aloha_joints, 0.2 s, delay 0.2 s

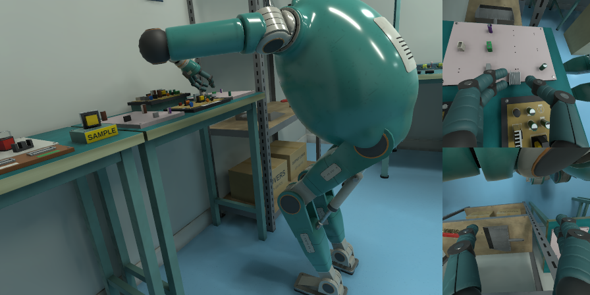R joints 53 110 40 135 -30 113 167, 220 -283 1035, 1 -1 -100, 0 100 -1, 126, tips 0 -75 146, 12 74 147, -12 74 147. L joints 92 76 -54 108 -56 63 -136, 478 97 866, -12 -70 -71, -99 8 10, 29, tips 0 24 145, 12 -23 147, -12 -23 147. Torso joints 331. Base. Camera -321 1001 949, 62 -73 -29, -78 -61 -12
[1.612, 1.333, -0.951, 1.890, -0.971, 1.104, -2.377, 0.23, 0.000, 0.024, 0.145, 0.012, -0.023, 0.147, -0.012, -0.023, 0.147, 0.919, 1.912, 0.704, 2.364, -0.531, 1.965, 2.906, 1.00, 0.000, -0.075, 0.146, 0.012, 0.074, 0.147, -0.012, 0.074, 0.147, 0.331, 0.000, 0.000, 0.000]

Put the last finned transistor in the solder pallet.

[1.395, 1.391, -0.801, 1.956, -0.902, 0.949, -2.813, 0.24, 0.000, 0.024, 0.146, 0.012, -0.023, 0.147, -0.012, -0.023, 0.147, 0.918, 1.913, 0.704, 2.363, -0.532, 1.966, 2.905, 1.00, 0.000, -0.075, 0.146, 0.012, 0.074, 0.147, -0.012, 0.074, 0.147, 0.331, 0.000, 0.000, 0.000]
